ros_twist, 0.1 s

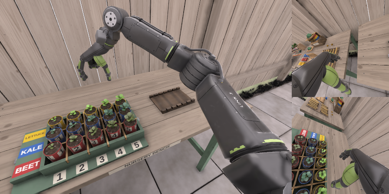R 590 -47 1032, 0 0 -100, 50 87 0, 83, tips 15 -2 124, 23 95 125, 6 96 125, -10 40 66, -22 39 60. L 351 461 1038, 1 -1 -100, -82 -58 0, 96, tips 15 12 123, 21 -106 124, 4 -106 125, -13 -107 122, -28 -104 102. Base. Head -25 38. Camera 100 -34 1283, 72 -33 -61, -42 -91 0

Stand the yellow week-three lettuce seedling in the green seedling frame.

finished: true
